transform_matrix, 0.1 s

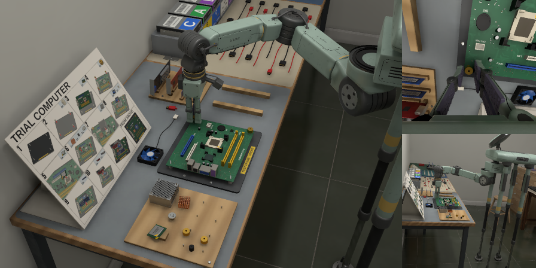R 703 32 37, 0 0 -100, -13 99 0, 22. Base. Camera 302 1089 936, 26 -71 -65, -94 -33 -1
matrix: -0.991 -0.134 -0.002 0.703 -0.134 0.991 0.004 0.032 0.001 0.004 -1.000 0.037; gripper: 0.022
base: 0.000 0.000 0.000

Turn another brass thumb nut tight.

matrix: -0.807 -0.591 0.002 0.703 -0.591 0.807 -0.005 0.032 0.001 -0.005 -1.000 0.037
